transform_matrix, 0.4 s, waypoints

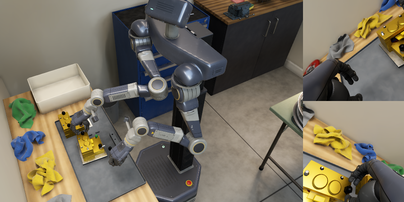R 517 -71 126, -1 -1 -100, 97 -25 -1, 28, tips 15 25 124, 24 68 125, 7 69 126, -10 40 65, -22 40 59. L 416 189 123, 0 0 -100, -100 0 0, 28, tips 15 -25 124, 23 -68 126, 6 -68 126, -10 -40 66, -22 -39 60. Base. Camera 638 915 1272, -34 -62 -71, -88 48 0
right matrix: 0.251 0.968 -0.008 0.517 0.968 -0.251 -0.009 -0.071 -0.011 -0.005 -1.000 0.126; gripper: 0.028; thumb: 0.015 0.025 0.124; index: 0.024 0.068 0.125; middle: 0.007 0.069 0.126; ring: -0.010 0.040 0.065; little: -0.022 0.040 0.059
left matrix: -0.003 -1.000 0.002 0.416 -1.000 0.003 -0.002 0.189 0.002 -0.002 -1.000 0.123; gripper: 0.028; thumb: 0.015 -0.025 0.124; index: 0.023 -0.068 0.126; middle: 0.006 -0.068 0.126; ring: -0.010 -0.040 0.066; little: -0.022 -0.039 0.060
base: 0.000 0.000 0.000

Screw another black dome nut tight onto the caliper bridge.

right matrix: -0.423 0.906 -0.003 0.518 0.906 0.423 -0.008 -0.070 -0.006 -0.006 -1.000 0.125; thumb: 0.014 0.025 0.124; middle: 0.006 0.069 0.125; little: -0.021 0.039 0.060
left matrix: -0.006 -1.000 0.003 0.416 -1.000 0.006 -0.001 0.189 0.001 -0.003 -1.000 0.123; little: -0.021 -0.039 0.060
